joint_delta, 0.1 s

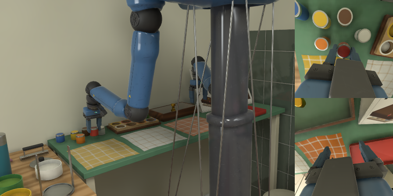R joints 23 14 102 0 -115 -23, 472 -383 110, 1 0 -100, 0 -100 0, 94. L joints 9 8 99 3 -92 -11, 536 275 59, 26 -1 -97, -4 -100 0, 43. Torso joints 770. Base. Camera -848 817 537, 82 -52 -22, -54 -84 -6

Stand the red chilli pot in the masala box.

R500500499500500500500 L484516543496442518495 B500500500
